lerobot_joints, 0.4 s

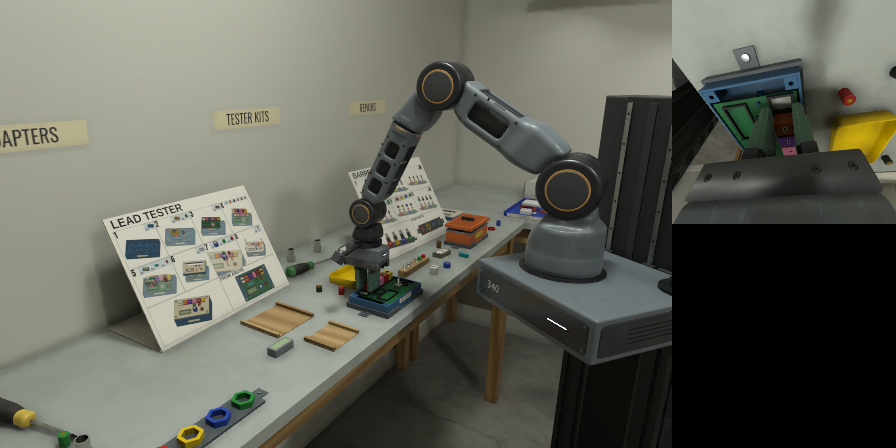R joints 53 49 106 0 26 93, 322 -349 52, 0 0 -100, 56 -83 0, 23. Torso joints 584. Base. Camera 792 707 540, -33 -90 -28, -94 35 -1
{"j1.pos": 53.0, "j2.pos": 48.7, "j3.pos": 105.6, "j4.pos": -0.2, "j5.pos": 25.8, "j6.pos": 93.2, "grip.pos": 24, "t1.pos": 583.8, "forward.pos": 0.0, "left.pos": 0.0, "turn_left.pos": 0.0}

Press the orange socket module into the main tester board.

{"j1.pos": 53.0, "j2.pos": 48.8, "j3.pos": 105.7, "j4.pos": -0.5, "j5.pos": 25.6, "j6.pos": 93.4, "grip.pos": 38, "t1.pos": 584.3, "forward.pos": 0.0, "left.pos": 0.0, "turn_left.pos": 0.0}
